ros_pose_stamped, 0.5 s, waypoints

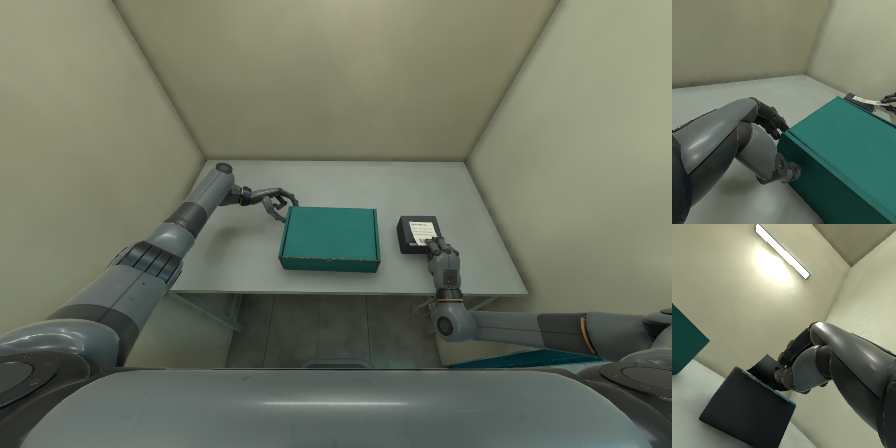R 460 -278 104, 93 -1 -38, 38 0 93, 0, tips 17 41 122, 24 53 124, 6 53 124, -14 42 56. L 609 164 70, -42 -67 -61, -83 55 -4, 50, tips 17 -13 124, 27 -79 124, 6 -80 124, -13 -40 67. Base. Head 0 54. Camera 123 0 678, 58 0 -81, 0 -100 0
right_pose: {position: {x: 0.4604, y: -0.2775, z: 0.1042}, orientation: {x: 0.589, y: 0.585, z: 0.391, w: 0.398}}
right_gripper: {position: 0.0000}
right_thumb: {thumb_x: 0.0168, thumb_y: 0.0412, thumb_z: 0.1224}
right_index: {index_x: 0.0241, index_y: 0.0534, index_z: 0.1242}
right_middle: {middle_x: 0.0056, middle_y: 0.0525, middle_z: 0.1242}
right_ring: {ring_x: -0.0135, ring_y: 0.0422, ring_z: 0.0563}
left_pose: {position: {x: 0.6086, y: 0.1641, z: 0.0700}, orientation: {x: 0.417, y: -0.794, z: 0.223, w: 0.382}}
left_gripper: {position: 0.0501}
left_thumb: {thumb_x: 0.0169, thumb_y: -0.0131, thumb_z: 0.1236}
left_index: {index_x: 0.0265, index_y: -0.0793, index_z: 0.1242}
left_middle: {middle_x: 0.0056, middle_y: -0.0802, middle_z: 0.1245}
left_ring: {ring_x: -0.0131, ring_y: -0.0405, ring_z: 0.0668}
base: {forward: 0.0000, left: 0.0000, turn_left: 0.000}
head: {pan: 0.001, tilt: 0.949}

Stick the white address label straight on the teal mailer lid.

right_pose: {position: {x: 0.4681, y: -0.2775, z: 0.1283}, orientation: {x: 0.588, y: 0.585, z: 0.392, w: 0.398}}
right_thumb: {thumb_x: 0.0189, thumb_y: 0.0551, thumb_z: 0.1168}
right_index: {index_x: 0.0231, index_y: 0.0453, index_z: 0.1211}
right_middle: {middle_x: 0.0056, middle_y: 0.0449, middle_z: 0.1204}
right_ring: {ring_x: -0.0133, ring_y: 0.0419, ring_z: 0.0569}
left_pose: {position: {x: 0.6089, y: 0.1642, z: 0.0698}, orientation: {x: 0.417, y: -0.794, z: 0.223, w: 0.382}}
left_thumb: {thumb_x: 0.0165, thumb_y: -0.0139, thumb_z: 0.1233}
left_index: {index_x: 0.0262, index_y: -0.0796, index_z: 0.1242}
left_middle: {middle_x: 0.0056, middle_y: -0.0804, middle_z: 0.1244}
left_ring: {ring_x: -0.0132, ring_y: -0.0406, ring_z: 0.0666}
base: {forward: -0.0001, left: 0.0000, turn_left: 0.000}
